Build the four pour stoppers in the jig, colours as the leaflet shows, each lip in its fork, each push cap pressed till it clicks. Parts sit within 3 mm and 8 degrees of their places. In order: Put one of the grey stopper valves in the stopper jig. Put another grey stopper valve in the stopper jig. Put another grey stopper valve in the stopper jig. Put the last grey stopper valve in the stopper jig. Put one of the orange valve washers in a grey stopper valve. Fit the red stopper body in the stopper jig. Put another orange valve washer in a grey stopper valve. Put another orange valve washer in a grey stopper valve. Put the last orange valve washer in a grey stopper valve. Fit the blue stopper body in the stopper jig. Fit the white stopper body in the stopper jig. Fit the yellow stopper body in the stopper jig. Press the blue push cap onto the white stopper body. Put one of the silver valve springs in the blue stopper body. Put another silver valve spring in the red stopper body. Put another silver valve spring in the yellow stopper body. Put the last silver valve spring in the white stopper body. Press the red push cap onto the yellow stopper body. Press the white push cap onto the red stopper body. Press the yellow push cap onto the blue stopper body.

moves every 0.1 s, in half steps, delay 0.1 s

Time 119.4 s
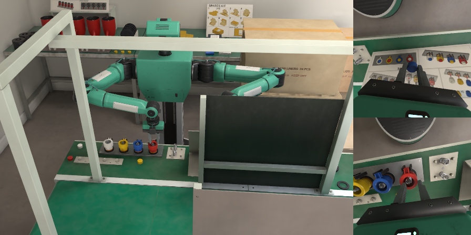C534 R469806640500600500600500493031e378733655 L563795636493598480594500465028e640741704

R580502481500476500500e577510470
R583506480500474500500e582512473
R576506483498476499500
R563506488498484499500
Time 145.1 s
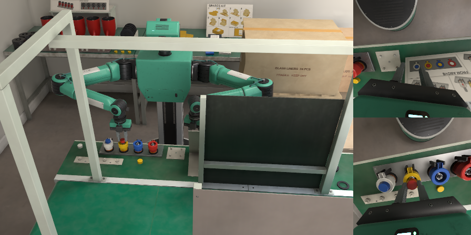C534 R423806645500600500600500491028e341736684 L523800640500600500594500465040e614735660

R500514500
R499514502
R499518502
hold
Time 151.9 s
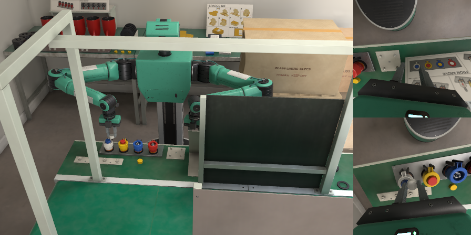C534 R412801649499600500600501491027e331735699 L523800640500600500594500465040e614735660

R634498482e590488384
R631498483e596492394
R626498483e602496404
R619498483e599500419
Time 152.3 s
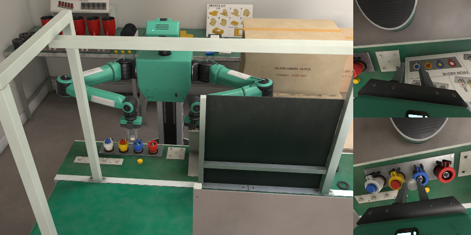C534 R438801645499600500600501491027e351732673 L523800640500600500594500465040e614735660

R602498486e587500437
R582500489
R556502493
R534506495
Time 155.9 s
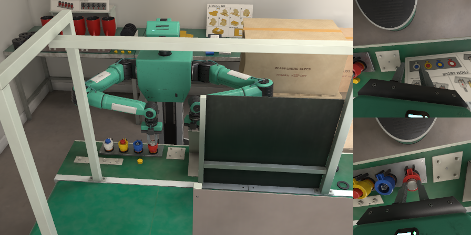C534 R465808641500600500600500491027e375736655 L523800640500600500594500465040e614735660

R499502502500500500513
hold
hold
hold
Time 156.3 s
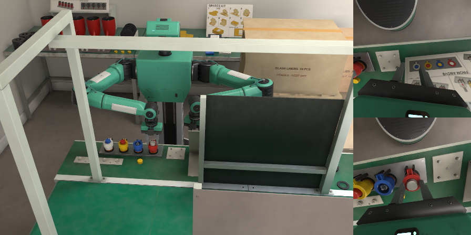C534 R465809641500600500600500491040e375736655 L523800640500600500594500465040e614735660

R498494504
R499482502
R490476493
R474478475
R456484455500500500507
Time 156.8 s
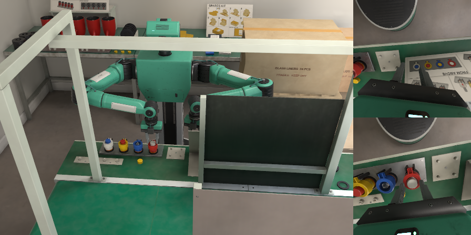C534 R464806640500600500600500491040e375735656 L523800640500600500594500465040e614735660

R440492437e465496520
R439504435e471502516
R448520444
R465530464
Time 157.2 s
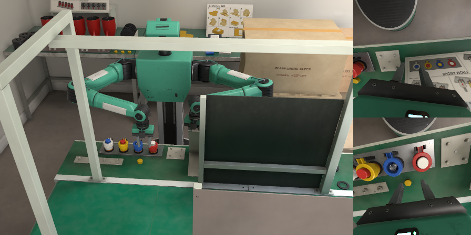C534 R453805628500600500600500491047e368734660 L523800640500600500594500465040e614735660

R482530484
R494524495 L499498502
R498514499
R501508503
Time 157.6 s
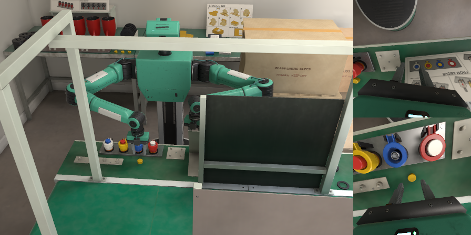C534 R448811622500600500600500491047e366738661 L523800640500600500594500465040e614735660

hold
hold
R499500502
hold
hold
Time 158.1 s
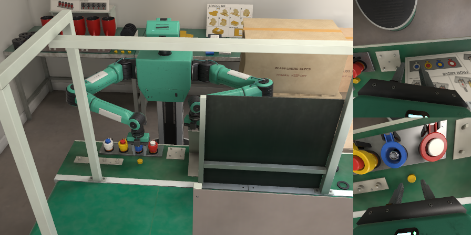C534 R449812622500600500600500491047e366738661 L523800640500600500594500465040e614735660

R499498502
R499506502
R497518501
R497534501
R496546500
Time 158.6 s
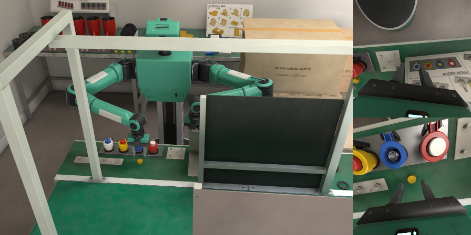C534 R448815622500600500600500491047e366740660 L523800640500600500594500465040e614735660

R497544501
R498530499
R500514500
hold
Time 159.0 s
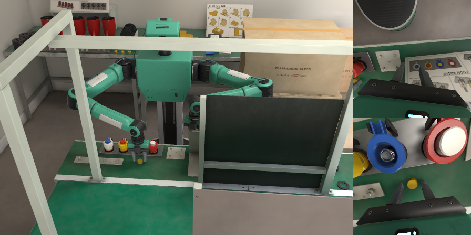C534 R448824622500600500600500491047e367745660 L523800640500600500594500465040e614735660

hold
R499498502500500500460
R499498502500500500460
R499498502500500500463
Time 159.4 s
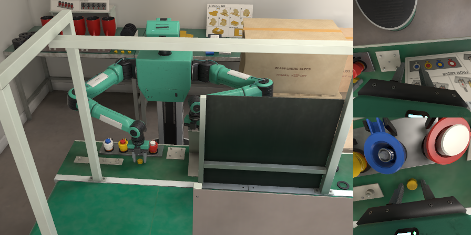C534 R448824622500600500600500491047e367745660 L523800640500600500594500465040e614735660

hold
hold
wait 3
R499486502
R500466504
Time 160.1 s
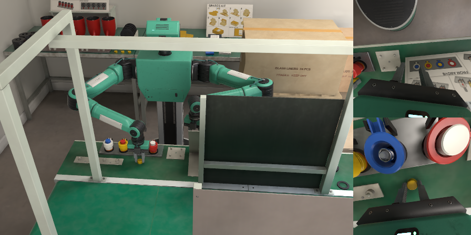C534 R448824622500600500600500491028e367745660 L523800640500600500594500465040e614735660

R499440511
R496420521e488456510
R492422545e474454520
R489436569500500500500e469466525
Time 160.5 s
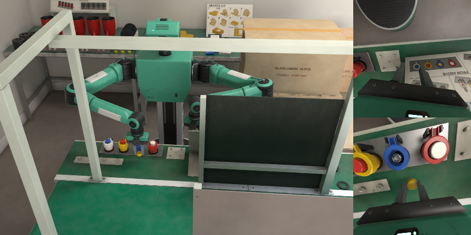C534 R448812624500600500600500491028e365738661 L523800640500600500594500465040e614735660

R486456574e469480525
R486474570e469486525
R490492554e480494517
R495500536
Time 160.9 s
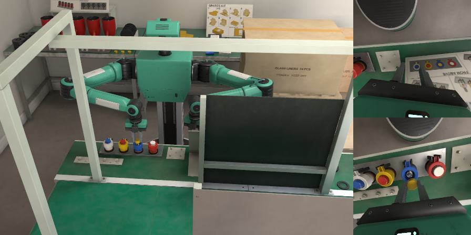C534 R445802640500600499600500491028e358732667 L523800641500600500594500465040e614735660

R498504517
R499508506
R499506502
R499502502
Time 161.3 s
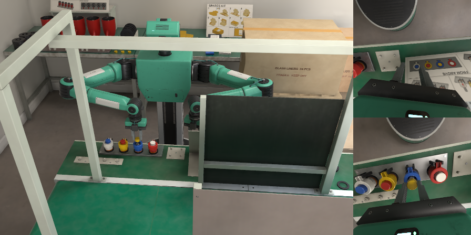C534 R444803643500600500600500491028e356733668 L523800640500600500594500465040e614735660

R499500502
hold
hold
R501508503
R501516503
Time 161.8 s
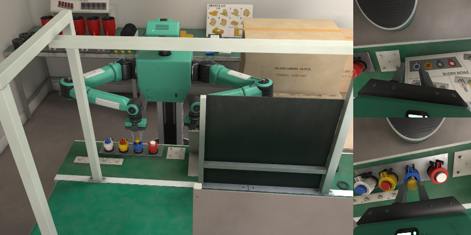C534 R444804643500600500600500491028e356733668 L523800640500600500594500465040e614735660

R499518502
R500516500
R499516502
R499514502
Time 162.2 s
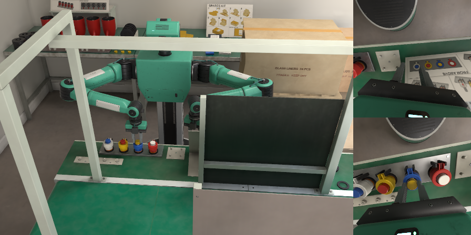C534 R444808643500600500600500491028e356735668 L523800640500600500594500465040e614735660

R499516502
R499520502
hold
R499516502
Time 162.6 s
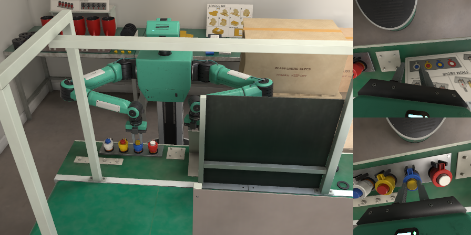C534 R444808643500600500600500491028e357736668 L523800641500600500594500465040e614735660

R499510502
R499502502
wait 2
R499498502
hold
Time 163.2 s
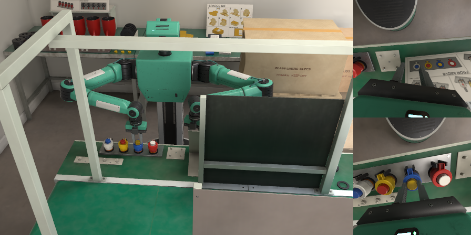C534 R444808643500600500600500491028e357736668 L523800640500600500594500465040e614735660

hold
hold
R501498503500500500512
hold
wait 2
